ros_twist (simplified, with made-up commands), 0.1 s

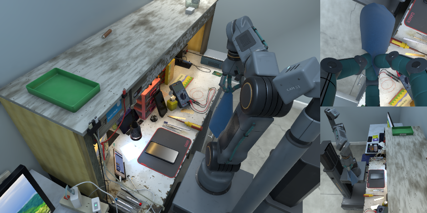R 127 -209 1133, -12 1 -99, 98 -14 -12, 0, tips 0 -8 144, 7 5 142, -4 0 142. Camera 93 568 1689, 30 -67 -68, -89 -45 4

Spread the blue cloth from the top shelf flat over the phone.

twist: {linear: {x: 0.000, y: 0.000, z: 0.000}, angular: {x: 0.00, y: 0.00, z: 0.00}}
gripper: {position: 0.031}
thumb: {thumb_x: 0.000, thumb_y: 0.000, thumb_z: 0.000}
index: {index_x: 0.000, index_y: 0.000, index_z: 0.000}
middle: {middle_x: 0.000, middle_y: 0.000, middle_z: 0.000}
